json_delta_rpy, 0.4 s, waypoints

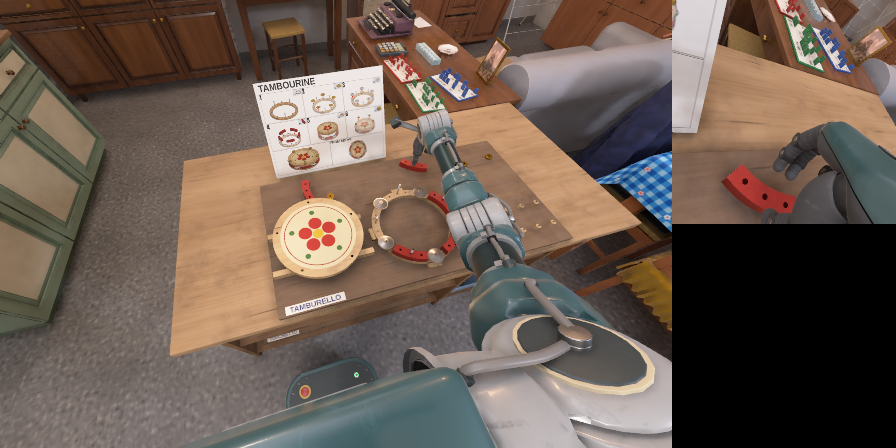R 686 -467 69, -1 1 -100, 79 -61 -1, 36, tips 15 21 125, 24 72 125, 6 72 125, -10 40 66, -22 39 60. Base. Camera 122 -23 680, 52 -14 -84, -27 -96 0

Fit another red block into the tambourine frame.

{"arm": {"position": {"x": -0.1, "y": 0.7, "z": -36.7}, "rotation": {"roll": -0.2, "pitch": -0.2, "yaw": 0.0}, "grip": 0.37, "thumb": {"thumb_x": 0.1, "thumb_y": -0.8, "thumb_z": 0.0}, "index": {"index_x": -0.5, "index_y": -0.2, "index_z": 0.0}, "ring": {"ring_x": -0.1, "ring_y": -0.1, "ring_z": -0.3}, "little": {"little_x": 0.2, "little_y": 0.0, "little_z": 0.0}}, "base": {"forward": -0.1, "left": 0.0, "turn_left": 0.0}}
